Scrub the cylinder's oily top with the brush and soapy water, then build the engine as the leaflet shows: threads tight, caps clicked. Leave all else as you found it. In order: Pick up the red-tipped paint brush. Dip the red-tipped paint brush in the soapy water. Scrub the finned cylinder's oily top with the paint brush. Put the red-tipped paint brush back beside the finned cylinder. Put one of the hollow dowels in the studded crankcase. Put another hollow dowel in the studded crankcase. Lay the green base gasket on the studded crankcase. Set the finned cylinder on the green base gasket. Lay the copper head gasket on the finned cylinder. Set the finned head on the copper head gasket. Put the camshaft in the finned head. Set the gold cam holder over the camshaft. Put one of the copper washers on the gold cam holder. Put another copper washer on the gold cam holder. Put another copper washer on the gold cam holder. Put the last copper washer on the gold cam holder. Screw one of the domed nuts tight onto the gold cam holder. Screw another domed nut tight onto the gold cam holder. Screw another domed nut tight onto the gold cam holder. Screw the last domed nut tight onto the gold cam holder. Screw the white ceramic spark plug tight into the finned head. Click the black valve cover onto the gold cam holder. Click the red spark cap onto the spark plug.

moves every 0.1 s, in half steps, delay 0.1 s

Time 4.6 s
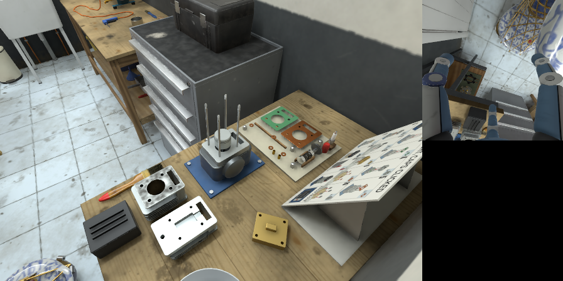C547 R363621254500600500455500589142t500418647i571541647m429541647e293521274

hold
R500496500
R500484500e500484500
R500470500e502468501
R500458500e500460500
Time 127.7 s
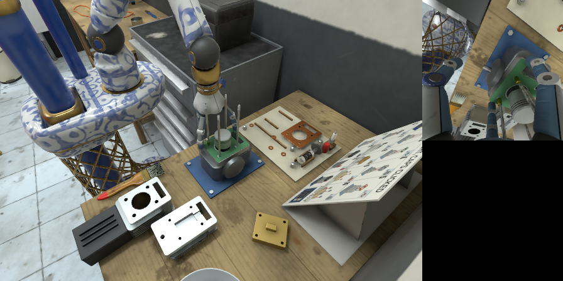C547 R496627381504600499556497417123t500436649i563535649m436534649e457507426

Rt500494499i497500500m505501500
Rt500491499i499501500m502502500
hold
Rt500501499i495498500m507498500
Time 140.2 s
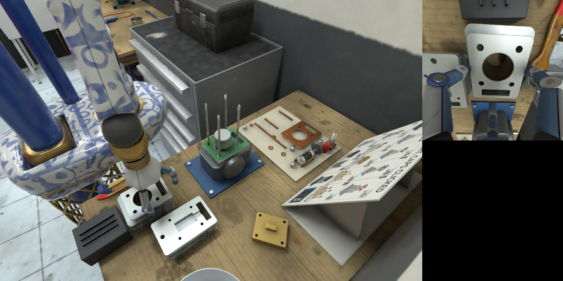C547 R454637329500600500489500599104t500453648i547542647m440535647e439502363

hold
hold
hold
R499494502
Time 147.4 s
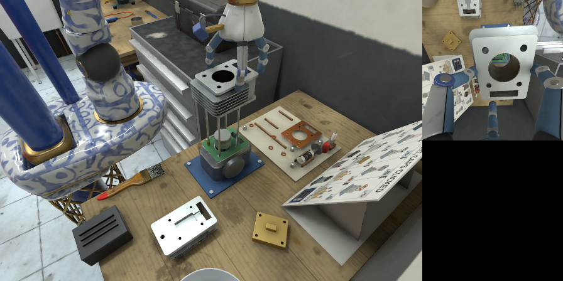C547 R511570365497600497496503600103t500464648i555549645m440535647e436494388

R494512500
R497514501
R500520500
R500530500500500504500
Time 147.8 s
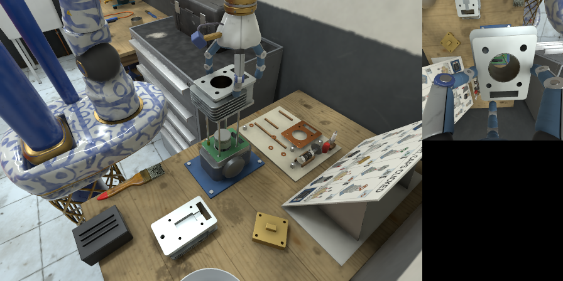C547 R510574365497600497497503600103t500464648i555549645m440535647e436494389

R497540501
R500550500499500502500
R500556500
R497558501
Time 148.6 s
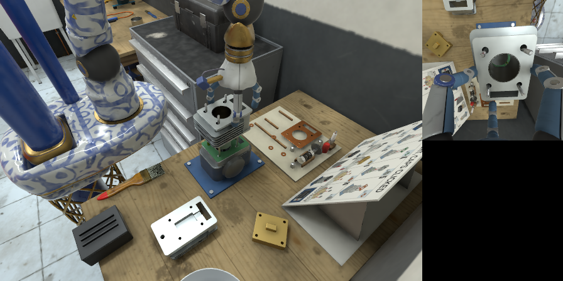C547 R510597365496600497497503600103t500464648i555549645m440535647e443497384

R498522499
R498524499
R497524501
R497518501
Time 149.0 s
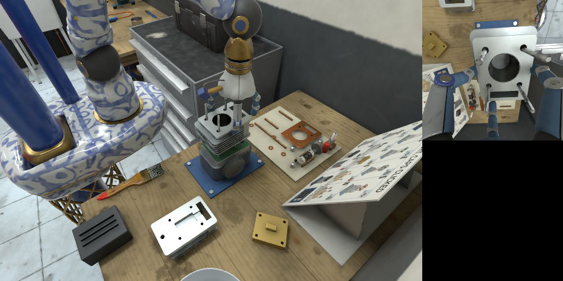C547 R510604364496600496497504600103t500464648i555549645m440535647e445498382

R499508502
hold
hold
R497494501
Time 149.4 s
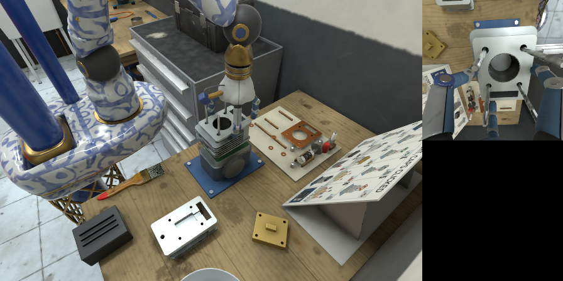C547 R511606364496600496497504600103t500464648i555549645m440535647e447499381

hold
R499498502499500504500
R499504502498500506500
R499506502
R499504502
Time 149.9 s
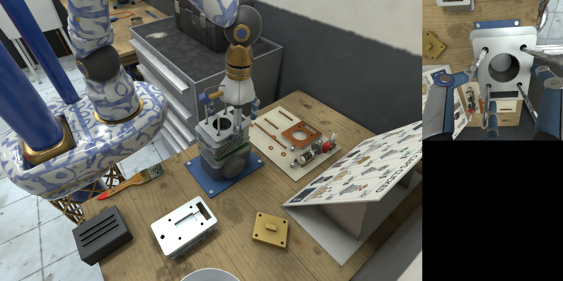C547 R511607365495600495497505600103t500464648i555549645m440535647e448499381

R499502502
R499502502
hold
R497496501
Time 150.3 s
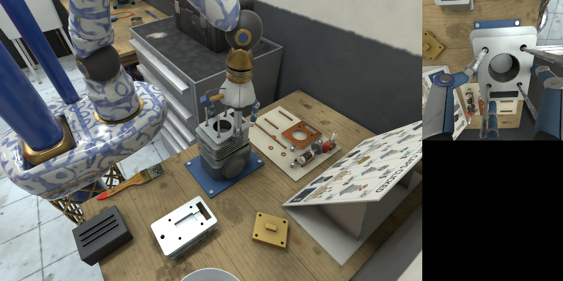C547 R511609365495600495497505600103t500464648i555549645m440535647e449500381

hold
hold
R499498502499500504500
R499504502
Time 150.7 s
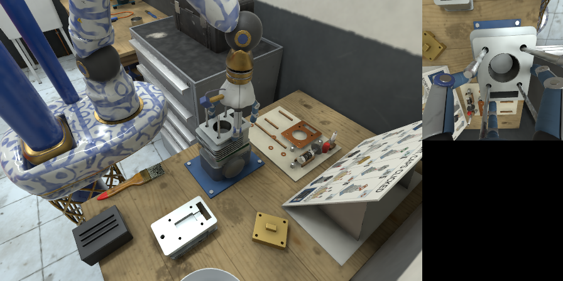C547 R511609365495600495497505600103t500464648i555549645m440535647e449500381

R499506502
R497506501501500503500
hold
hold
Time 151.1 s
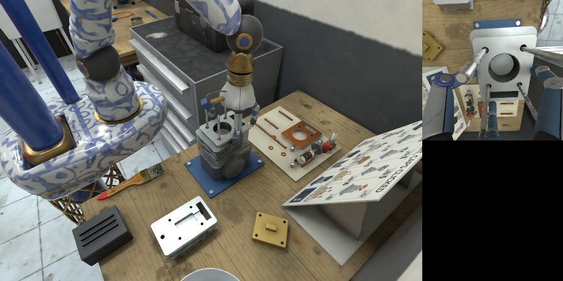C547 R511611365494600494496506600103t500464648i555549645m440535647e451501380

hold
Rt500489500i491489504m495503501
Rt500472498i506503501m494503501
Rt500466495i505503501m493504500
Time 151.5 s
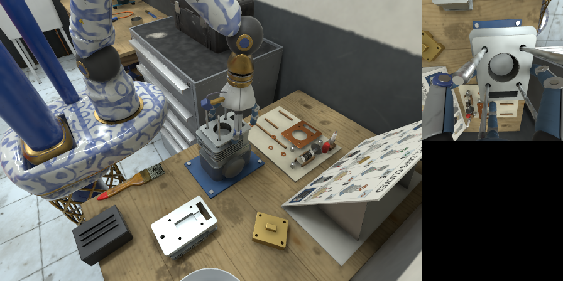C547 R511611365493600494497505600113t500453648i554547647m436537647e451501380

R501502496i507506499m492504499
R501506498500500500500t500503500i512502498
Rt500516502i512496498
Rt500518503i510493500
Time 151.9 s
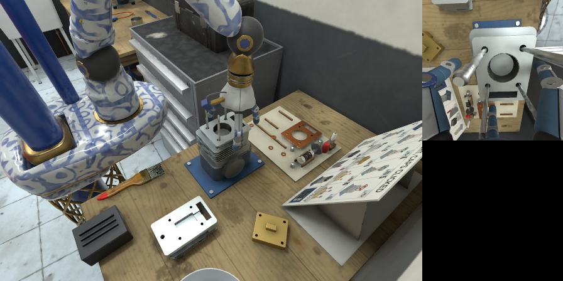C547 R511612365493600494497505600138t500436645i566552645m428541646e451501380

Ri506493500
Rt500506500
Rt500504499i501497500
hold
hold
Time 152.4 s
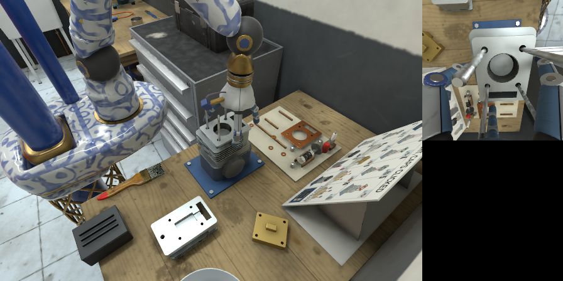C547 R511612365493600494497505600128t500452646i573544645m428541646e451501380

R500482500t500482500i495496501m504498500
R500462500i490494501m509495500
R500436500t500486500i488493501m511494500
R502412501i489494500m510494500
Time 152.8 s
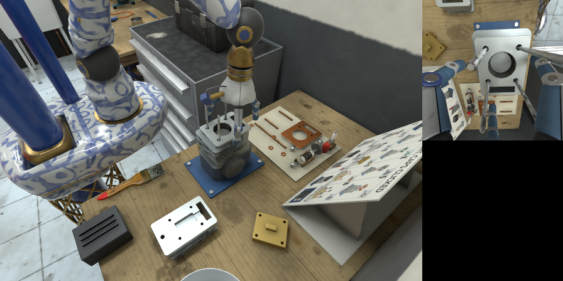C547 R511604365494600494497506600125t500436646i564537647m436537647e447499382

R504390501t500501501i495497502m505497502
R511384504500506500500t500521500i474485502m526485502
R544422519501522498500t500499500i497498499m503499499
R581474535501540498500t500507501i484490500m516491500
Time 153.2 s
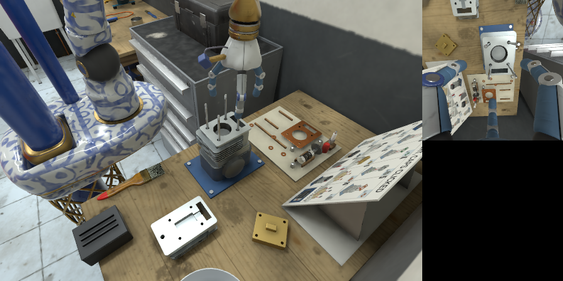C547 R513583366494600494501506600095t500446647i548528649m452528649e441496386

R599528542501548498500t500489500i510505498m490506498e580536475
R596564545500546496500t500493499e588544478
R591582543500544494500
R587590542500544494500
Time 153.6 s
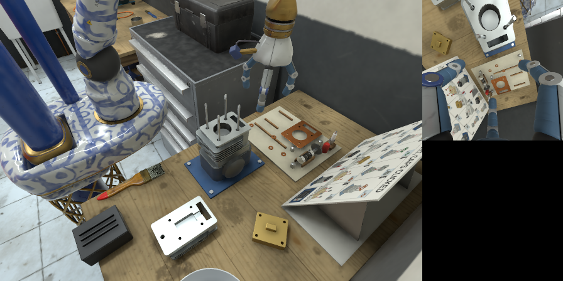C547 R533590375495600496534505594109t500436647i554531647m446531648e456503383

R584594538500542494500
R580598537502540494500
R578600536502540494500
R575602533500538494500
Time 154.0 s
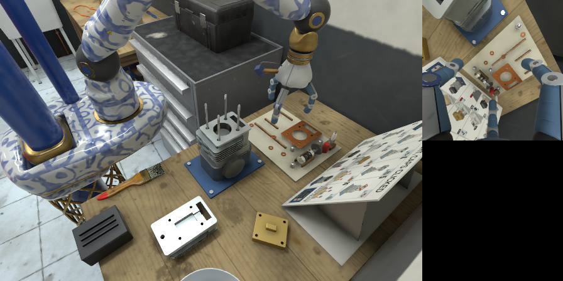C547 R551611383496600499562503578114t500435646i556532647m444532647e476516383

R571600532500536494500
R561592530501532496500
R543574521501522496500
R527554513500514496500
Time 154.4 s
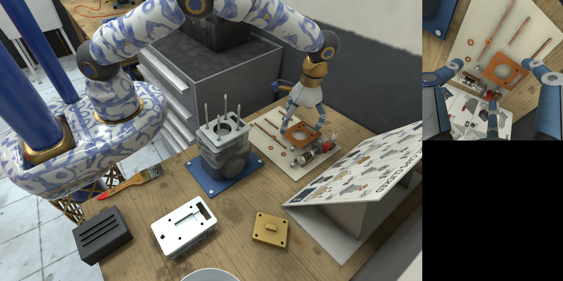C547 R566631390498600500580501560114t500435646i556532647m444532647e491535388

R513530505
hold
hold
hold
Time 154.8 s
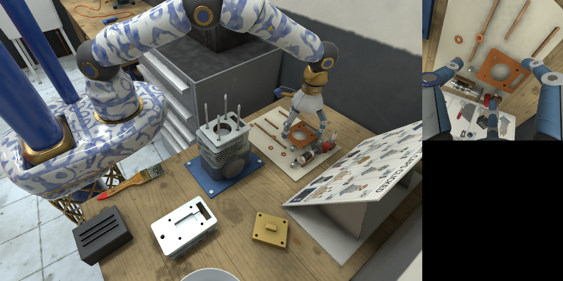C547 R568636391500600500582500557114t500435646i556532647m444532647e494541389

Rt500526500i501501500
hold
hold
hold
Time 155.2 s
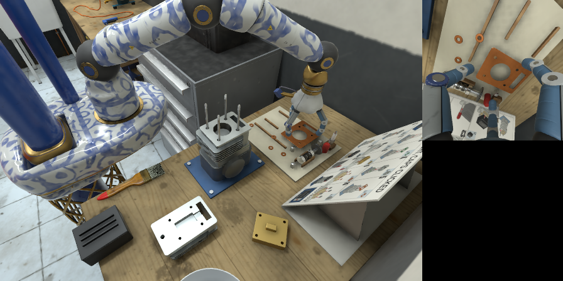C547 R568636391500600500582500557099t500458647i557533647m444532647e494541389

hold
hold
hold
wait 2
R500520500
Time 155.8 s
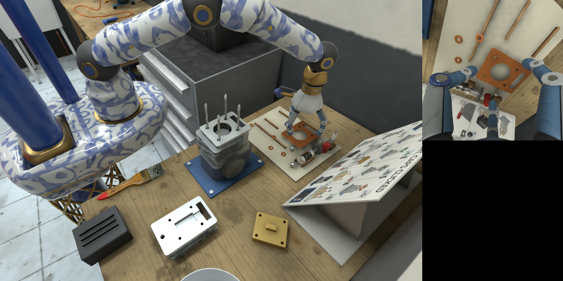C547 R568636391500600500582500557097t500461646i557533647m444532647e494541389

R501542498
R503548499
R500542500501502498500
R498534499
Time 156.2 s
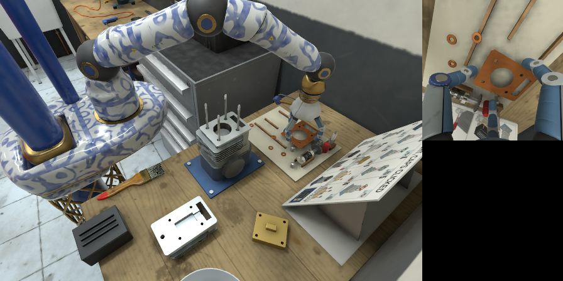C547 R569645391500600500582500557097t500461646i557533647m444532647e496545389

R500522500
R500510500
hold
hold
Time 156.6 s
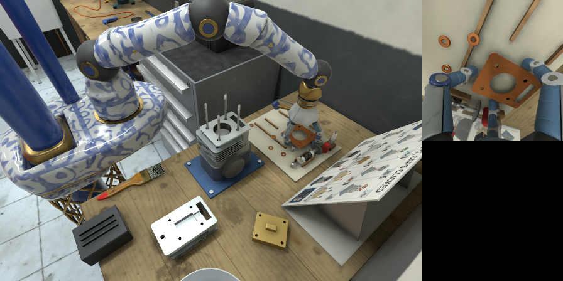C547 R568649391501600501583499556097t500461646i557533647m444533647e497548389

Rm499500499
Rt500501500i492495500m508495500
Rt500502500i484491501m516491501
Ri484491501m516491501
Rt500500499i484492500m516492500
Rt500498500i482494500m517493500
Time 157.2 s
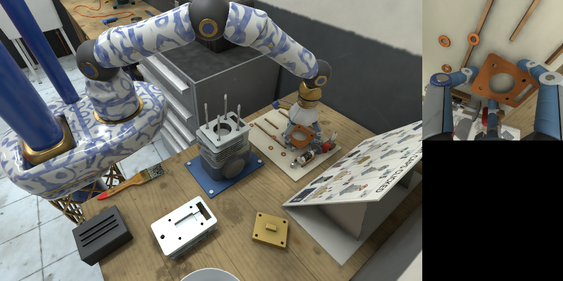C547 R569649391501600501583499556087t500462646i552527647m448528647e497547389

Rm517495499
Ri483496500
Rm517496500
hold
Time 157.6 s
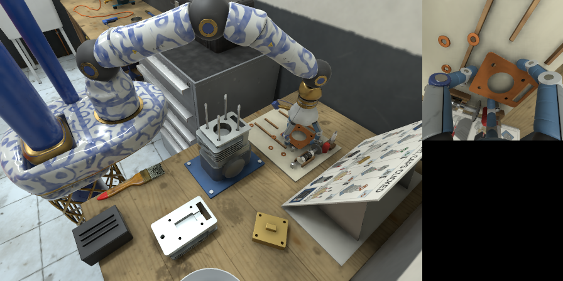C547 R568648391501600501583499556087t500460646i551526648m448526647e497547389

hold
R500494500
R500486500
R500480500
R500478500
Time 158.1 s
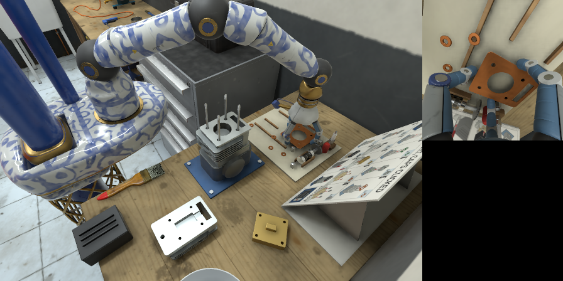C547 R568647391501600501583499556087t500460646i551526648m448526647e496547389

R500484500
R500494500
hold
hold
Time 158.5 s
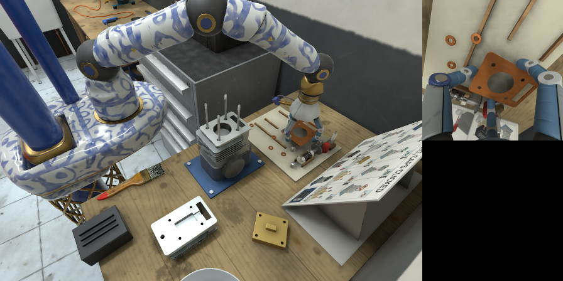C547 R568644391500600501583499556087t500460646i551525648m448526647e496545389

hold
R500478500
R500454500
R494430498
R491412496
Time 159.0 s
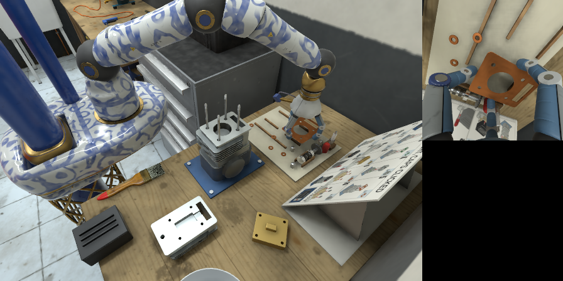C547 R568640391501600501583499556087t500460646i551525648m448526647e495542389

R484402492
R475400488
R463402486
R455406483
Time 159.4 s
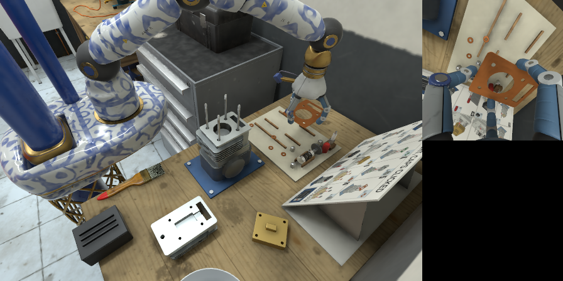C547 R565619389501600500583499556087t500460646i551525648m448526647e487529388

R448412478
R439418475
R430424471
R423432471
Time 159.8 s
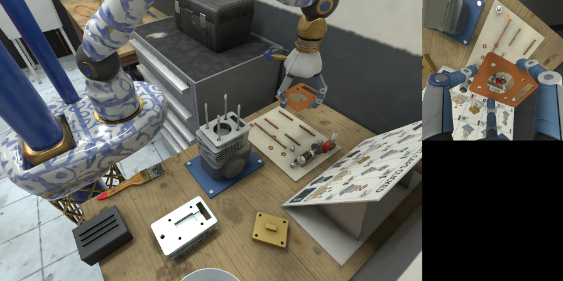C547 R553600385501600500583499556087t500460646i551525648m448526647e474515387

R419440467
R413448465
R409458463500500500500
R407464462
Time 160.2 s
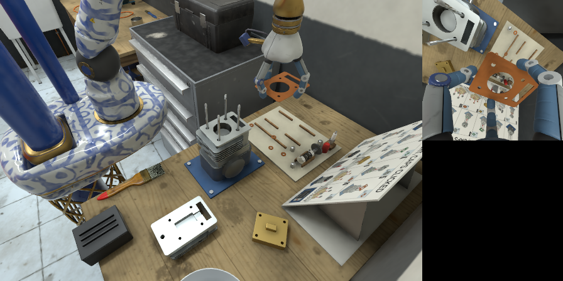C547 R535586378501600500583499556087t500460646i551525648m448526647e457502387

R405474462
R404484459
R404496459
R409508463
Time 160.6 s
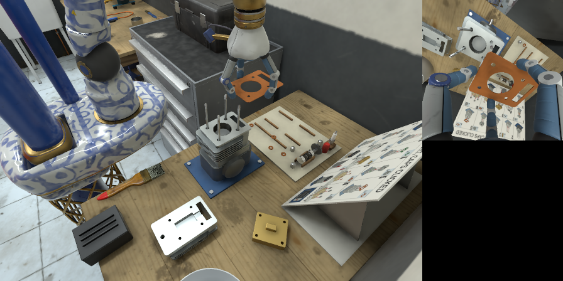C547 R515581369502600500583498556087t500460646i551525648m448526647e439495390

R431520474
R459528484
R482520491
hold
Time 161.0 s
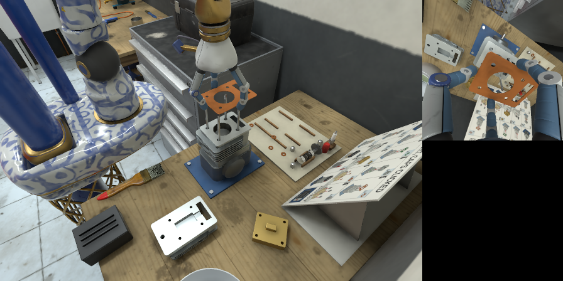C547 R500584363502600500583498556087t500460646i551525648m448526647e429492393

hold
hold
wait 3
R502500501
hold
